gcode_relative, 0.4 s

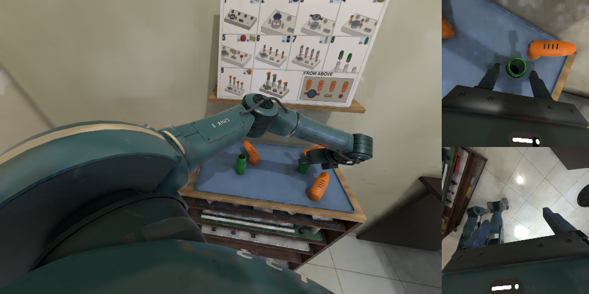R 282 -361 257, 0 0 -100, 0 -100 0, 110. L 634 159 80, 32 46 -82, 82 -57 0, 62. Base. Head 49 41. Camera 84 64 529, 49 57 -66, 76 -65 0

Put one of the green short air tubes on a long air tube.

T2 G91 G1 X6.3 Y9.1 Z-16.5
